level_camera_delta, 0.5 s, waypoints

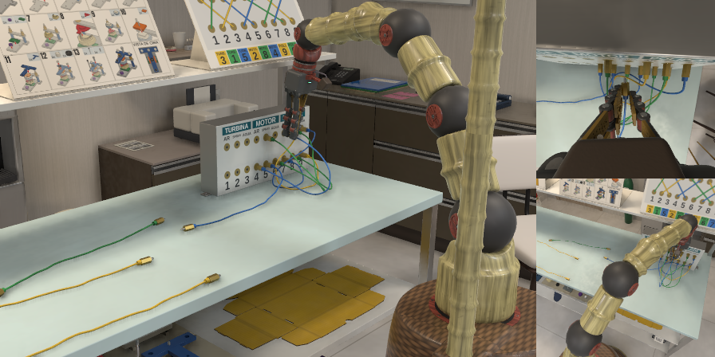R 72 487 1971, -15 98 10, 63 1 78, 13. Base. Camera 1467, 0 30 95, 100 0 0

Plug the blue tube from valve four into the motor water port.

R483515520501508500487 B500500500
